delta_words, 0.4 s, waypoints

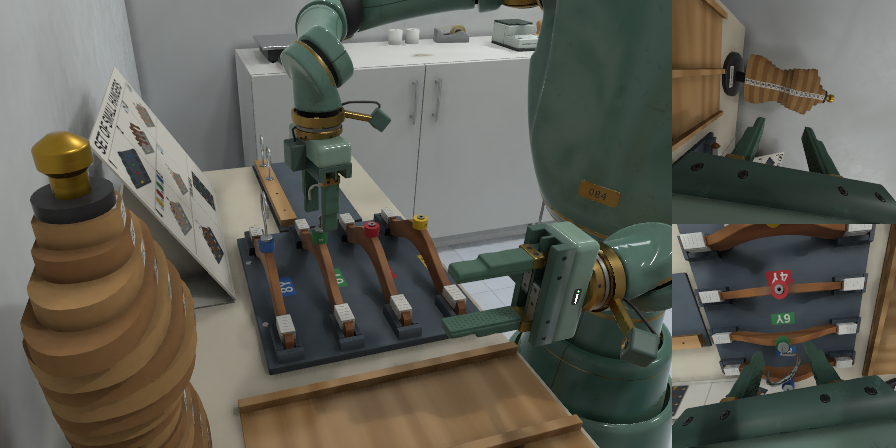R -22 355 673, 1 100 0, 42 0 -91, 56. L 116 298 392, -96 0 -27, 0 -100 0, 52. Base. Camera 487, 0 49 87, 100 0 0

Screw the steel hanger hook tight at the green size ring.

R near 1 ccw 51 L right 0 B500500500
